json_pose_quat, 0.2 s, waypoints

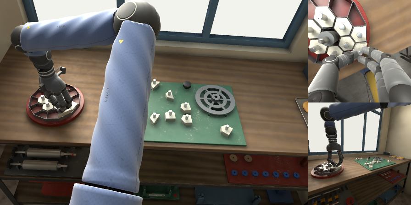R 723 81 82, -6 -13 -99, -41 -90 14, 1, tips 0 -15 176, 15 13 178, -15 5 176. Base. Camera -4 -320 986, 67 1 -74, 9 -99 7
{"arm": {"position": [0.723, 0.081, 0.082], "rotation": [0.070, 0.975, -0.212, -0.017], "gripper": 0.001, "thumb": [0.000, -0.015, 0.176], "index": [0.015, 0.013, 0.178], "middle": [-0.015, 0.005, 0.176]}, "base": [0.000, 0.000, 0.000]}

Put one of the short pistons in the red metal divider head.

{"arm": {"position": [0.723, 0.081, 0.077], "gripper": 0.000, "thumb": [0.000, -0.009, 0.174], "index": [0.015, 0.005, 0.175]}}
